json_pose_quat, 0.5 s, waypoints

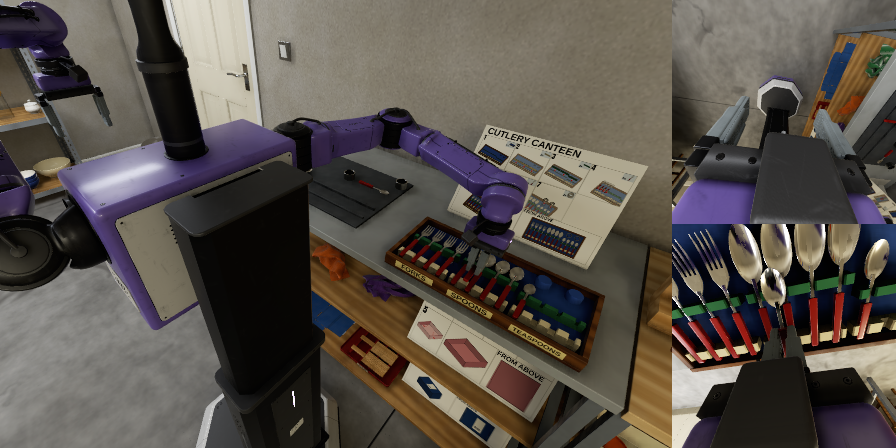R -347 -455 931, 0 2 -100, -100 -1 0, 11. L 523 38 1182, 0 0 -100, 0 -100 0, 94. Base. Camera -465 210 1486, 52 -60 -60, -74 -67 3
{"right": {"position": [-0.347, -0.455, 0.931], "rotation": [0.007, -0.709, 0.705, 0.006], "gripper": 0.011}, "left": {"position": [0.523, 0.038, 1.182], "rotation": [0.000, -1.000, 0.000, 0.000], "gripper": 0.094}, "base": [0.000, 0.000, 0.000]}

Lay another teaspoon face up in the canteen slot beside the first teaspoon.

{"right": {"rotation": [0.007, -0.710, 0.704, 0.006], "gripper": 0.000}, "left": {"position": [0.523, 0.039, 1.182]}, "base": [-0.042, 0.000, 0.002]}
